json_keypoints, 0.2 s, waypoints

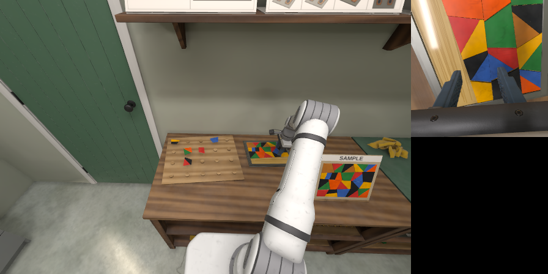R 663 -280 832, 7 0 -100, 100 -7 7, 49. Base. Camera 5 152 1568, 72 2 -70, 3 -100 0
{"arm": {"points": [654.2, -281.0, 951.5, 628.6, -278.2, 829.3, 697.6, -282.7, 834.4]}, "base": [0.0, 0.0, 0.000]}

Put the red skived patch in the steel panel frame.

{"arm": {"points": [660.0, -163.8, 951.8, 634.2, -150.1, 830.4, 698.0, -177.3, 833.6]}}
